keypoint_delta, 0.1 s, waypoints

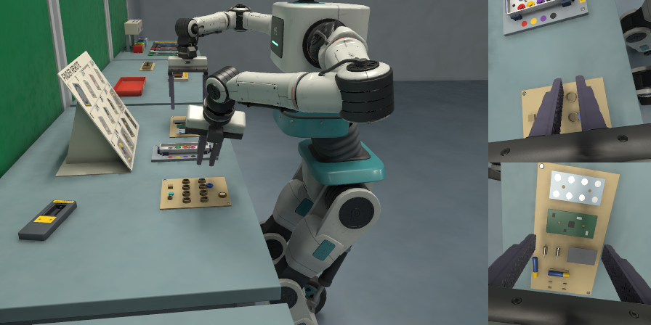R -187 372 1465, -1 100 0, -99 -1 -14, 98. L -89 389 994, -21 83 52, 98 15 14, 20. Base. Camera 1252, 1 37 93, 100 -2 0

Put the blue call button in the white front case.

R500500500500500499500500501 L518508469494501500495499500 B500500500
